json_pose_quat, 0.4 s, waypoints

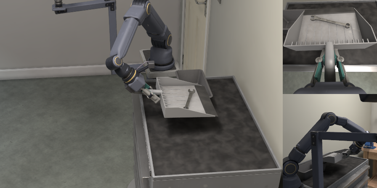R 540 -112 121, 4 69 -72, 100 -5 1, 20. Camera 2077 -414 1106, -84 13 -53, 16 99 -1
{"arm": {"position": [0.540, -0.112, 0.121], "rotation": [0.253, -0.673, -0.640, -0.271], "gripper": 0.020}}

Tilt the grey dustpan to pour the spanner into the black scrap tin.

{"arm": {"position": [0.448, -0.148, 0.126], "rotation": [0.258, -0.670, -0.641, -0.271], "gripper": 0.000}}
